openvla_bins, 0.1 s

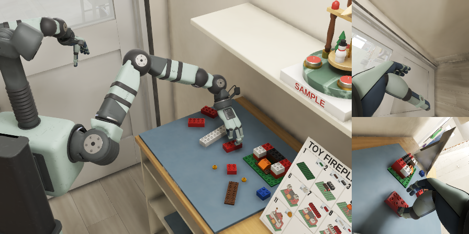R 205 74 1538, 6 80 59, 42 52 -75, 42, tips 12 12 104, 20 67 106, 6 66 105, -8 33 55. L -374 -233 1707, 5 80 60, -28 59 -76, 81, tips 13 10 103, 18 -89 104, 3 -89 105, -11 -90 102. Base. Camera 1063, -5 -79 -61

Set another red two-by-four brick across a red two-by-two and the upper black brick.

128 128 128 128 128 128 133 128 128 128 128 128 128 128 128 128 128 128 128 128 128 128 128 128 128 255 128 128 128 128 128 128 128 128 128 128 128 128 128 128 128
